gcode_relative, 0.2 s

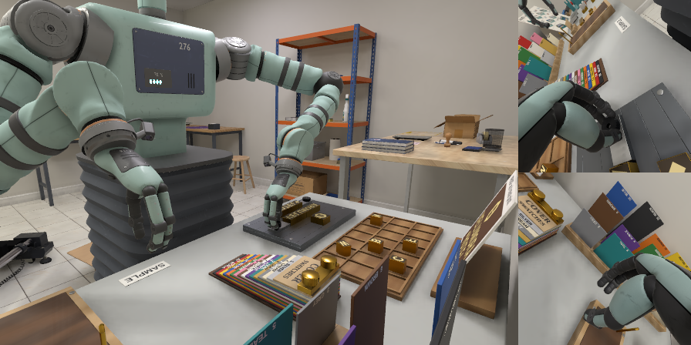R 381 -250 143, 0 0 -100, 100 0 0, 33, tips 12 16 104, 18 62 105, 4 62 105. L 319 95 38, 0 0 -100, -26 97 0, 15, tips 13 -25 104, 20 -53 105, 4 -54 105. Base. Camera 714 -420 303, -64 74 -22, 76 65 0

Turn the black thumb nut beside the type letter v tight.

T1 G91 G1 X0.1 Y0.8 Z0.4 A0.0 B0.0 C0.0 S33.8
T2 G91 G1 X-1.4 Y-2.2 Z-1.1 A-0.9 B0.2 C-15.5 S0.3
